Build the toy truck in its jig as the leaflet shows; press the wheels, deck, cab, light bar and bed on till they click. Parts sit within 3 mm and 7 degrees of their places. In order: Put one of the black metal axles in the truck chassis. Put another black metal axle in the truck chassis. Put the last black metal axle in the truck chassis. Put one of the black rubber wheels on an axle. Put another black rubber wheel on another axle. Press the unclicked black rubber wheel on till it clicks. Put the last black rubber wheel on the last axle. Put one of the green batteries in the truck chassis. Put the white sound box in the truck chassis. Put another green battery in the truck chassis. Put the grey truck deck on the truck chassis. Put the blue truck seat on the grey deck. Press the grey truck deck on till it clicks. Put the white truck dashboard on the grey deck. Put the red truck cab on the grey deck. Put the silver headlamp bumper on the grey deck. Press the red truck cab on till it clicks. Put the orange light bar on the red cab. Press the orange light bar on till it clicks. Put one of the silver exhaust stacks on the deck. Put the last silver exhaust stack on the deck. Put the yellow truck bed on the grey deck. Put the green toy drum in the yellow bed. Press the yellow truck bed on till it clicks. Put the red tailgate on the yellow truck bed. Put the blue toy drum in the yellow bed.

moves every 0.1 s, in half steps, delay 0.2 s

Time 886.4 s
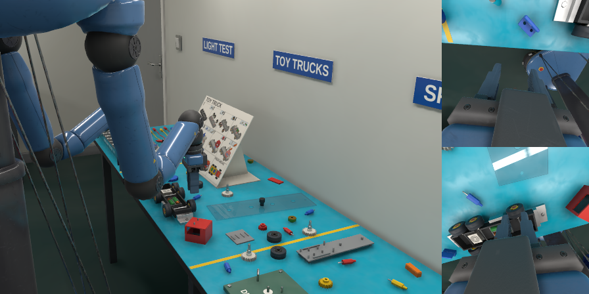C518 R484645586502600497528496404021e453607518 L410644638500600500532500405052e366608574

R599500461499494503540
R597500457501494502534
R594500452501494502500
R592500446501494502500
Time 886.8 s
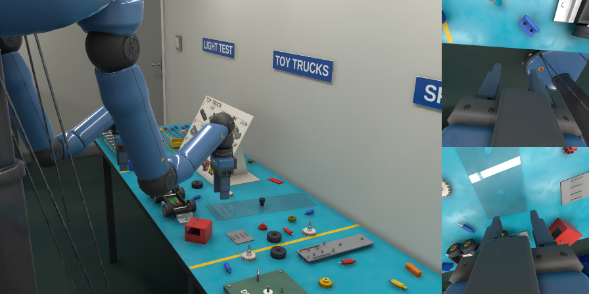C518 R503645580500600496531496405061e459605518 L410644638500600500532500405052e366608574

R589500441500494500500
R586500436500494500500
R581498431501494502500
R577498427501494502500
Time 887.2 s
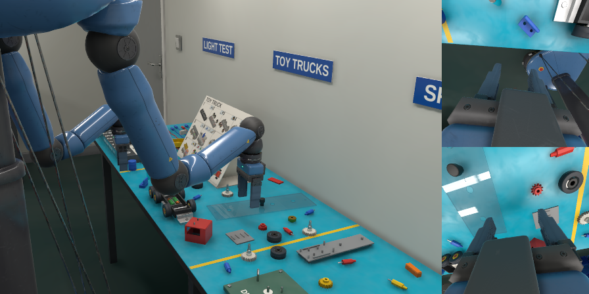C518 R527646566498600497536498407081e470603516 L410644638500600500532500405052e366608574

R575498424501496502500
R568500420501496502500
R568504420502496499500
R571508421501496497500
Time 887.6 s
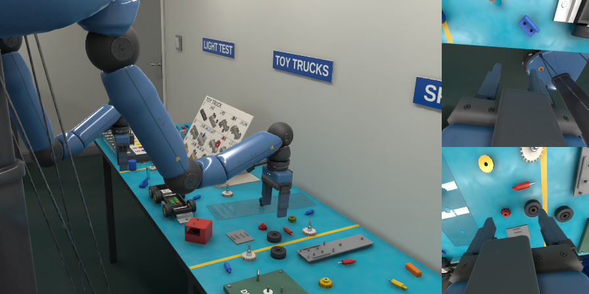C518 R542646552496600498540499408081e476601513 L410644638500600500532500405052e366607574

R572514423503498496500
R570518424502500495500
R562516428
R548514438500498496500
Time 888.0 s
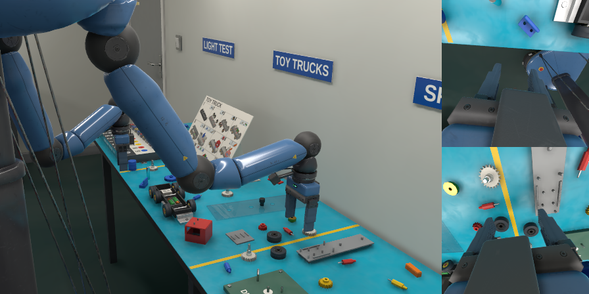C518 R558648534497600500542501409081e484598508 L410644638500600500532500405052e366607574

R528508463
hold
hold
R499498503
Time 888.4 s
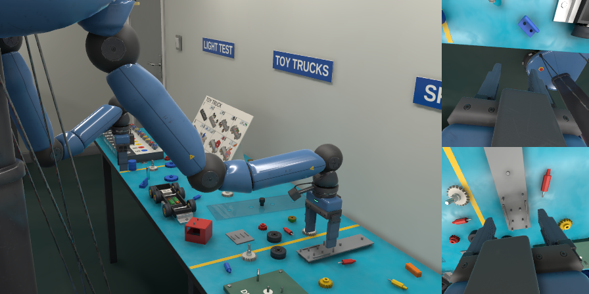C518 R568651521500600500543500410081e490596504 L410644638500600500532500405052e366607574

hold
hold
R530502513500500500490
R558510528
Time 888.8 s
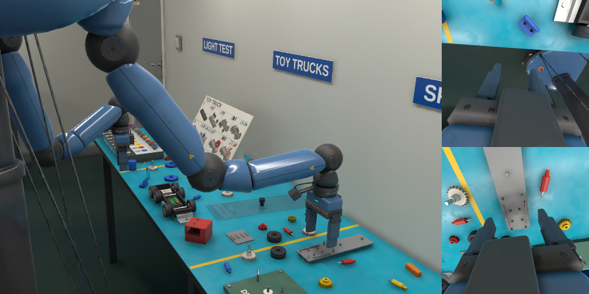C518 R568651521500600500543500410081e490596504 L410644638500600500532500405052e366607574

R558526528
R541542521
R520542512
R506532503
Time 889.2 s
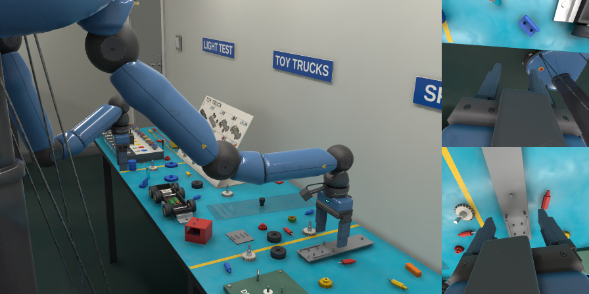C518 R578654526500600500543500410081e501587507 L410644638500600500532500405052e366607574

R500520500
R500508500
hold
hold
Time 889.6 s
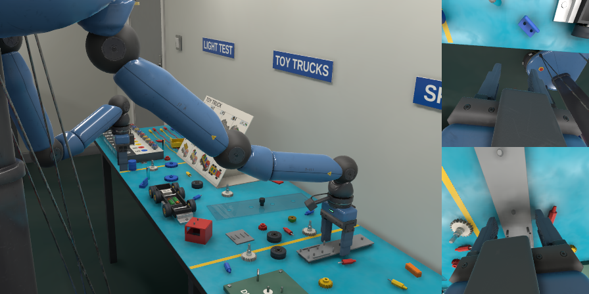C518 R580661527500600500543500410071e506582509 L410644638500600500532500405052e366607574

R498502501500500500460
R497500499500500500460
R499498498500500500460
R500498500500500500460
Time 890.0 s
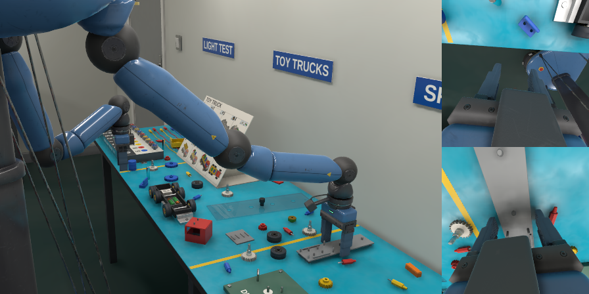C518 R580662527500600500543500410071e505582509 L410644638500600500532500405052e366607574

R500500500500500500490
R500500500500500500490
R500498500500500500490
hold
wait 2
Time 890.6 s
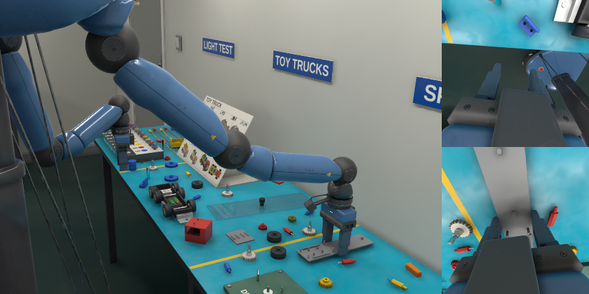C518 R580662527500600500543500410057e505582509 L410644638500600500532500405052e366608574

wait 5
R500480500 L518506504500516500509
R500460500 L536512508500530500500
R500450500 L543514509500534500500
R497448499 L544514506500536500500
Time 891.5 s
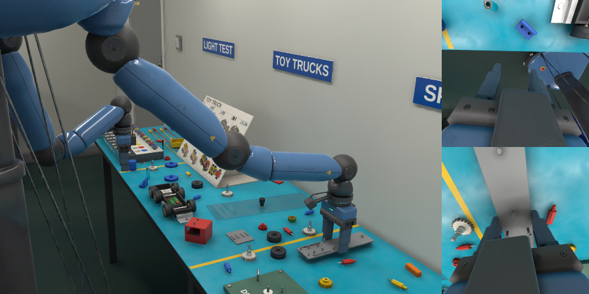C518 R580659527500600500543500410057e505583509 L413645638500600500524500403052e367607575

R497466499 L543512504500536500500
L543510504500534500500
L542512502500534500500
L540510503501532497500
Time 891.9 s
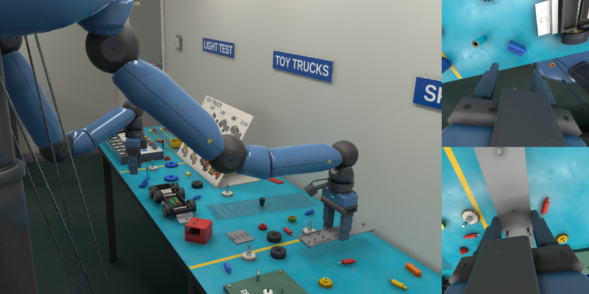C518 R580650527500600500543500410057e503585508 L423648640499600500497500400061e372605579

L523506501501520497500
R500498500
L499500498500500500500
hold
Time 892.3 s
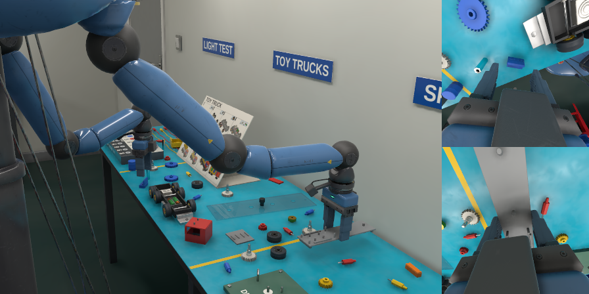C518 R580650527500600500543500410057e503585508 L429650640500600500478500402061e376603581

L500502500500500500490
L500520500
L497538499
L497542499
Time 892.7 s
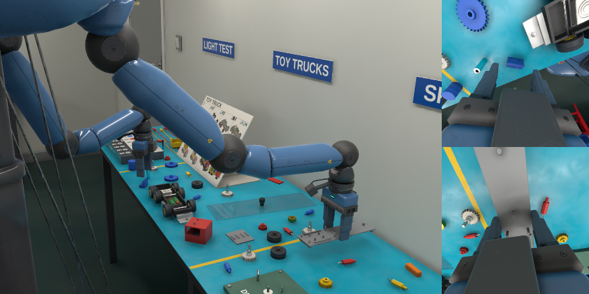C518 R580650527500600500543500410057e503585508 L429651640500600500478500402061e376603581

L498538501
L500530500
L499520498
L500510500
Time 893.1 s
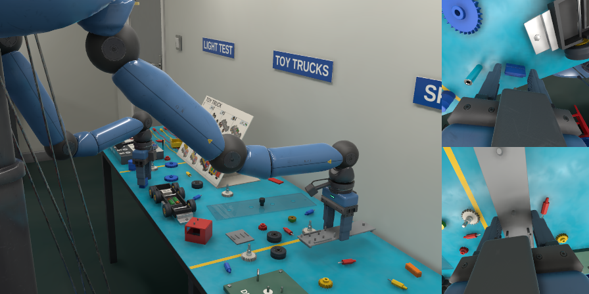C518 R580650527500600500543500410057e503585508 L429660640500600500478500402051e376604580

L500506500
hold
hold
L500498500500500500460
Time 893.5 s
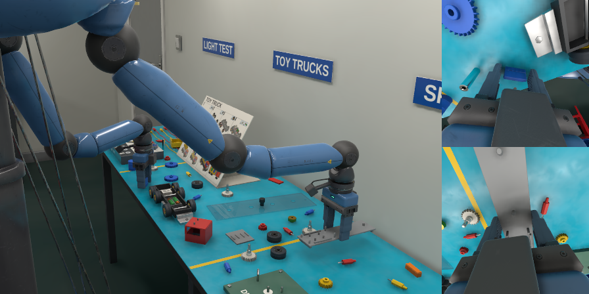C518 R580650527500600500543500410057e503585508 L429662640500600500478500402051e376604580

L500498500500500500460
L500500500500500500460
hold
L500498500500500500462
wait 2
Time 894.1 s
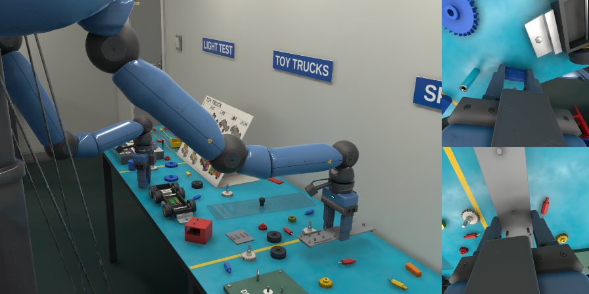C518 R580650527500600500543500410057e503585508 L429662640500600500478500402037e376604580

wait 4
R477482524501494502500 L497482499
R450466547499486503500 L497464499
R431458557497482504500 L498450501
R421456560498480505500 L498448501
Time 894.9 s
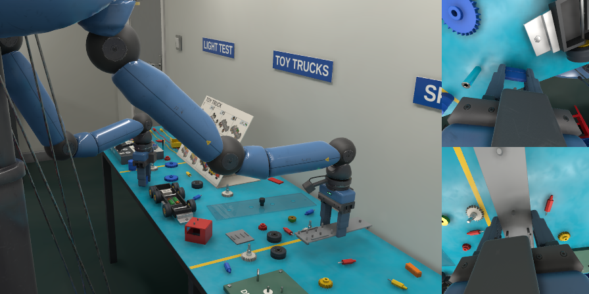C518 R575647532499600500547500412057e499588510 L429658640500600500478500402037e376604580

R420464566498478505500 L500466500
R422474571500474504500
R429488579503470501500
R433496586505468497500
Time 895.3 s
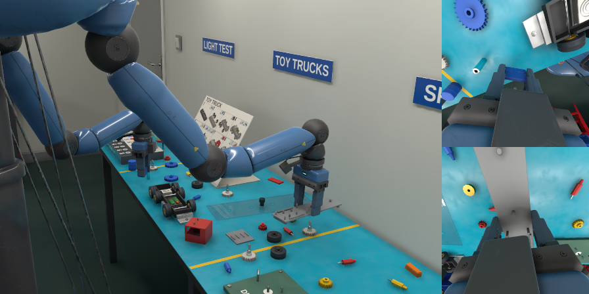C518 R560639545497600498560500420057e491593514 L429651640500600500478500402037e376603581

R428500586507468496500
R426498583507468496500
R422498578505466497500
R416498572505466497500
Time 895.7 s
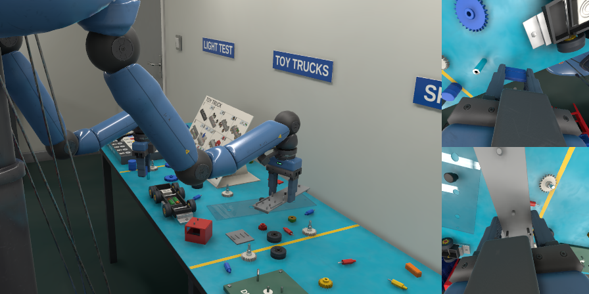C518 R544638564499600501577501437057e481597519 L429651640500600500478500402037e376603581

R413496567507466496500
R411496563507466496500
R407496559507466496500
R404494554506466499500
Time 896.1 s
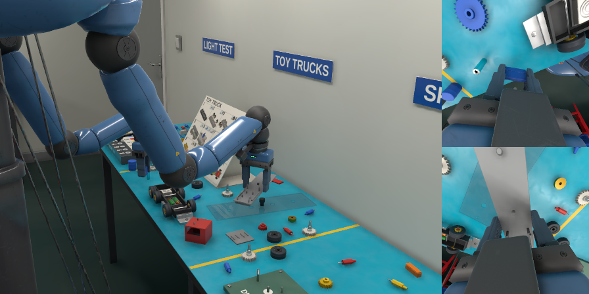C518 R526638579502600506591501459057e471601522 L429651640500600500478500402037e376603581

R400494547506466499500
R397494541508464498500
R394494534508464498500
R393492530506464499500
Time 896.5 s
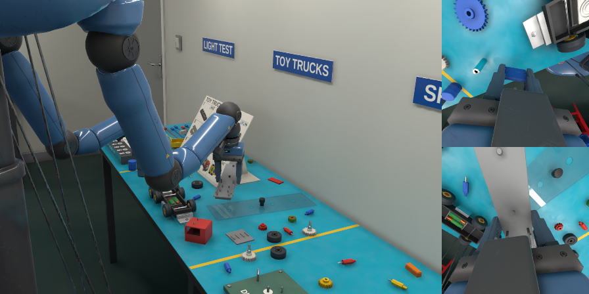C518 R504637591502599511599500485057e462604522 L429651640500600500478500402037e376603581

R393496521504466498500
R392506515500468500500
R394520505494470501500
R396530497488474499500
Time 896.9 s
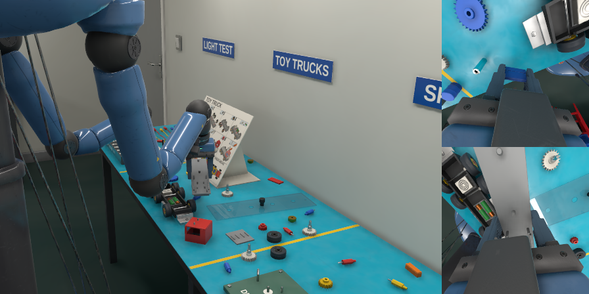C518 R480636597500599515599498512057e452606519 L429651640500600500478500402037e376603581

R400534490486476499500
R406534485486476499500
R421526483489480497500
R441520484492486498500
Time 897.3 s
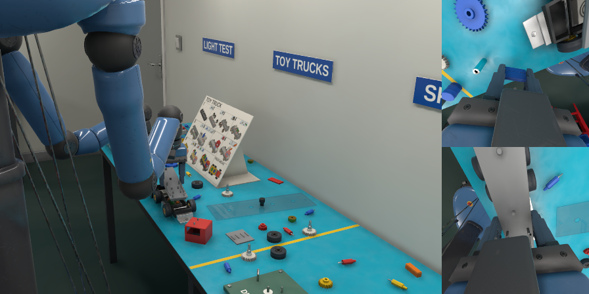C518 R457643596499600506595499532057e446608517 L429651640500600500478500402037e376603581

R469510489496492500500
R491502496
hold
hold
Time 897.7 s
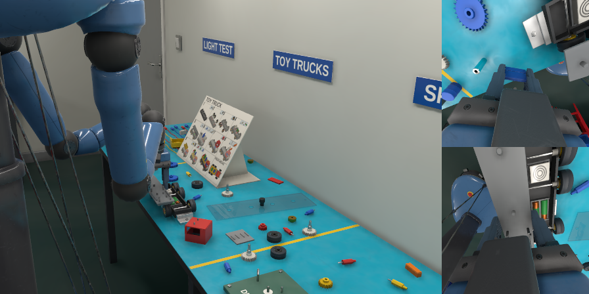C518 R446647593500600501591499541057e442608516 L429651640500600500478500402037e376603581

hold
R526508511
R551516523
R557518526
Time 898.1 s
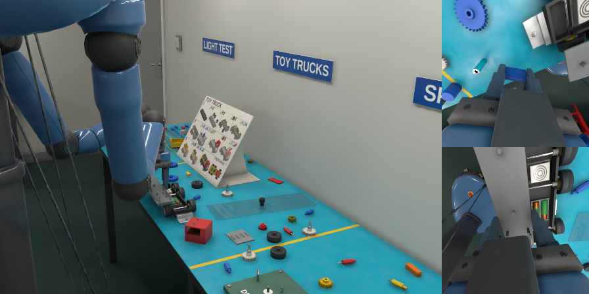C518 R448647594500600501591500541057e443608516 L429651640500600500478500402037e376603581

R551516523500500500500 L500500500
R533516514
R514514506
R503516501
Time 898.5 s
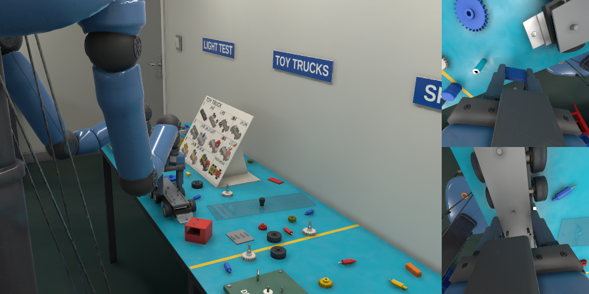C518 R458651599499600500591500541057e445607520 L429651640500600500478500402037e376603581

R499516498
R499510498
hold
hold
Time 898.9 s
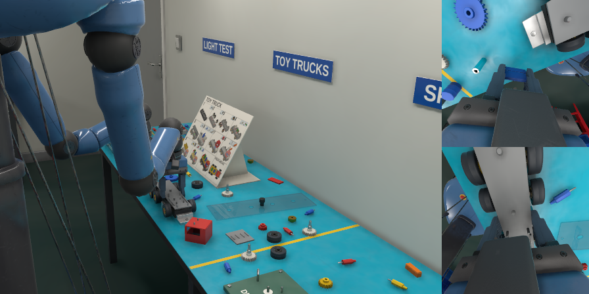C518 R459654599499600501591500541057e446606521 L429651640500600500478500402037e376603581

hold
R500498500500500500510
R500498500500500500508
hold
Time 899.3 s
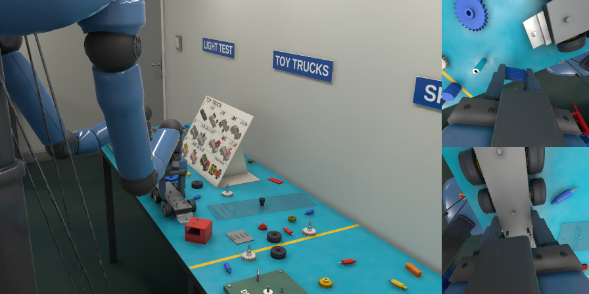C518 R459655599500600500591500541057e446607521 L429651640500600500478500402037e376603581

hold
hold
hold
R500498500
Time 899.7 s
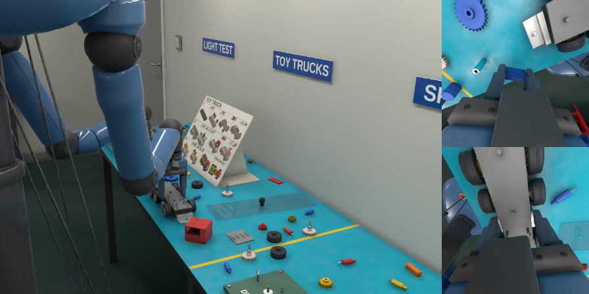C518 R459655599500600500591500541065e446606521 L429651640500600500478500402037e376603581

R500492500
R500486500500500500471
R500488500
hold
hold
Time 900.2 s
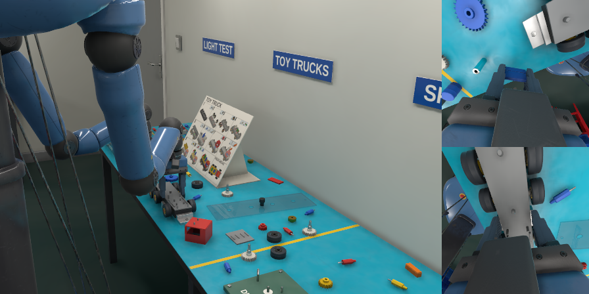C518 R459653599500600500591500541043e446606521 L429651640500600500478500402037e376603581

R499502498
R499508498
R499514498
hold
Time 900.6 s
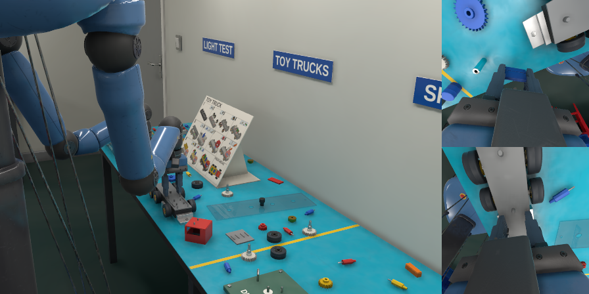C518 R459653599500600500591500541036e446606521 L429651640500600500478500402037e376603581

hold
hold
R500514500
R500520500
R500526500
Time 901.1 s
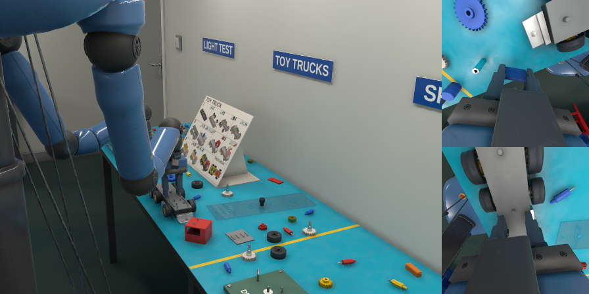C518 R459654599500600500591500541036e446606521 L429651640500600500478500402037e376603581

R502530499
R502530499
hold
hold
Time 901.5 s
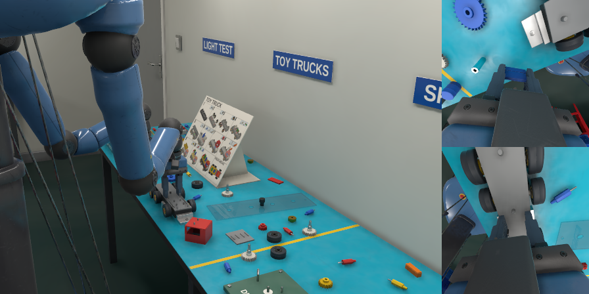C518 R459654599500600500591500541036e446606521 L429650639500600501478501402037e376603581

R500508500 L515490494498482501500
R504482498 L527478483498466501500
R511452487502504499500 L531472477500462500500
R522434473506508499500 L528472471500462500500
R537448446508514498500 L524478469500462500500
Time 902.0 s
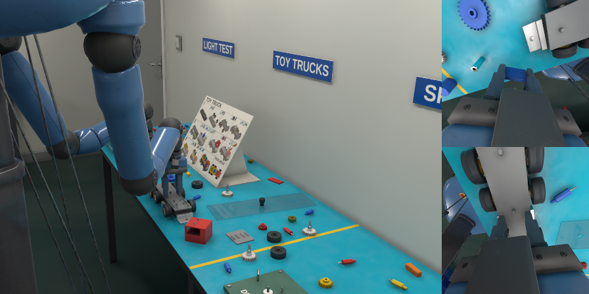C518 R459653599500600500591500541036e446607521 L432648638500600500491500400037e378603581

R551468425510518497500 L525486471500462500500
R552478415512520496500 L526494472500462500500
R547476414512522496500 L526500472500464500500
R540472410511522494500 L526500472500464500500
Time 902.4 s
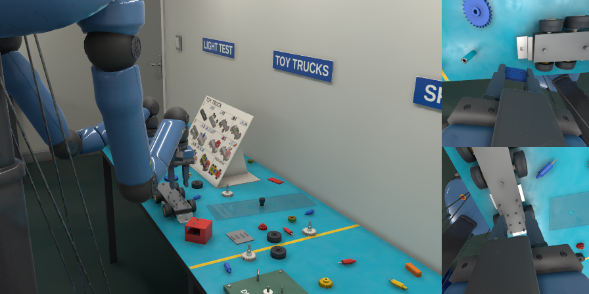C518 R469641585502600507595496530036e446610507 L438644631500600500524500403037e381603579

R532468408511522494500 L523500472499462498500
R523464408511522494500 L522500470499462498500
R516460407510522493500 L522500470500462500500
R510462417508520494500 L522498470500462500500
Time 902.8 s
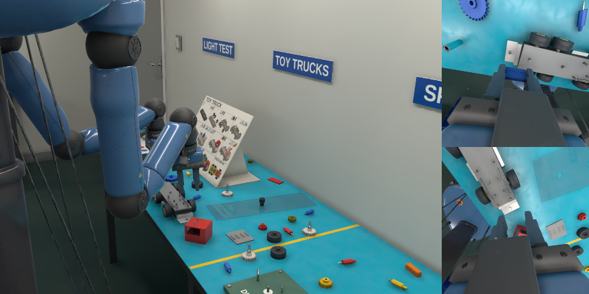C518 R477634566507599515599491513036e440611490 L444644625500600500551500414037e382603577

R506466431507516496500 L522500470500462500500
R503480460504510498500 L522500470500462500500
R501494488 L522500470500462500500
L521500471500462500500
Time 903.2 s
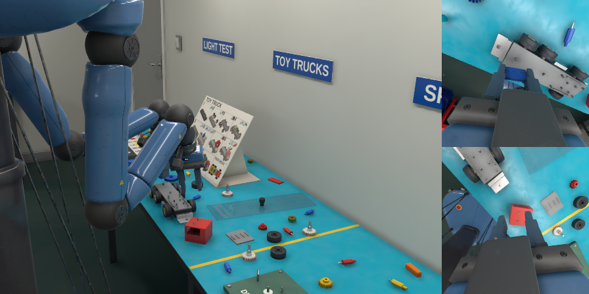C518 R479626549513597521599487498036e432610480 L449644618500600500574500433037e384603575

L520500469500462500500
R500500500 L519500467499462498500
L518500465499462498500
L518500465500464500500
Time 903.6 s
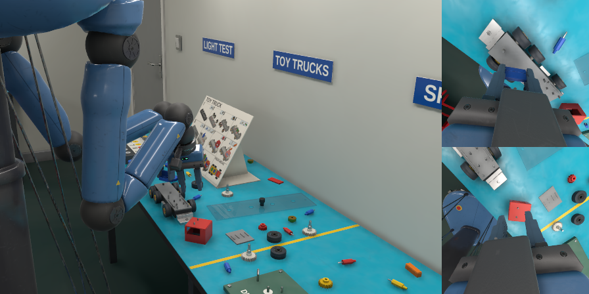C518 R479626549513597520599487498036e432610480 L454644611500600500590500457037e386602572

L517500468500464500500
L517500468500462500500
L516500466500462500500
L515500465500462500500
